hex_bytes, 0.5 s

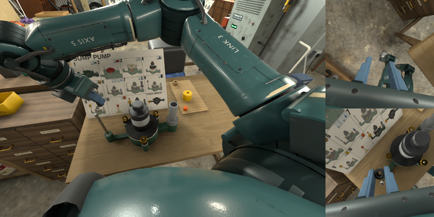R -215 267 292, 17 91 38, 91 0 -42, 21. L -495 222 -15, 0 100 0, 67 0 74, 36. Base. Head -31 47. Camera 487, 0 73 68, 100 0 0

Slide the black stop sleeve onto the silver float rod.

6F47DB7B07F37E67FFFFF800800800800800800ABF800800800800800
